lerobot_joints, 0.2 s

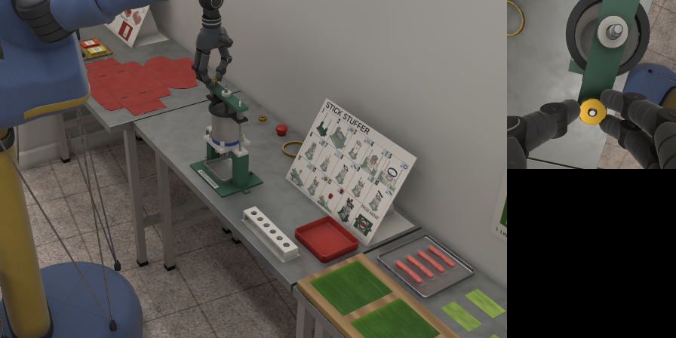R joints 114 34 -118 131 -67 6 -14, 569 -128 327, 0 0 -100, -95 -30 0, 20, tips 0 -23 177, 15 19 178, -15 20 178. Torso joints 813. Base. Camera -200 -2009 1330, 36 75 -56, 90 -43 1
{"j1.pos": 114.1, "j2.pos": 33.6, "j3.pos": -117.8, "j4.pos": 130.9, "j5.pos": -66.9, "j6.pos": 5.9, "j7.pos": -14.1, "grip.pos": 13, "thumb_x.pos": 0.0, "thumb_y.pos": -23.4, "thumb_z.pos": 176.7, "index_x.pos": 15.2, "index_y.pos": 18.9, "index_z.pos": 177.7, "middle_x.pos": -15.2, "middle_y.pos": 20.0, "middle_z.pos": 178.5, "t1.pos": 813.2, "forward.pos": 0.0, "left.pos": 0.0, "turn_left.pos": 0.0}

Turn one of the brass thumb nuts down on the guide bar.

{"j1.pos": 113.1, "j2.pos": 33.9, "j3.pos": -116.5, "j4.pos": 130.9, "j5.pos": -68.0, "j6.pos": 5.8, "j7.pos": 9.5, "grip.pos": 3, "thumb_x.pos": 0.0, "thumb_y.pos": -8.3, "thumb_z.pos": 170.9, "index_x.pos": 15.2, "index_y.pos": 9.5, "index_z.pos": 175.0, "middle_x.pos": -15.2, "middle_y.pos": 8.8, "middle_z.pos": 174.5, "t1.pos": 812.8, "forward.pos": 0.0, "left.pos": 0.0, "turn_left.pos": 0.0}
